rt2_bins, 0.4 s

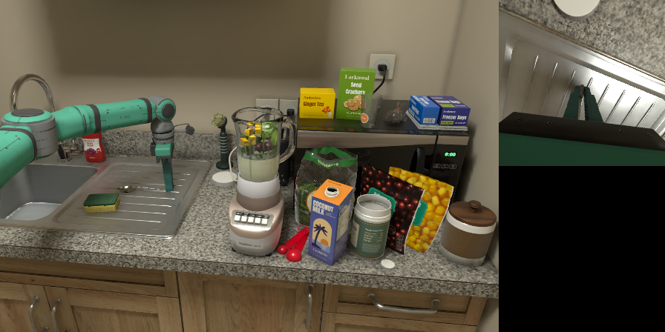R 819 -75 10, 0 0 -100, -97 -23 0, 12. Camera -260 -495 618, 90 12 -43, 13 -99 -1

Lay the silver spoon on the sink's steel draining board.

0 128 128 128 129 128 128 180
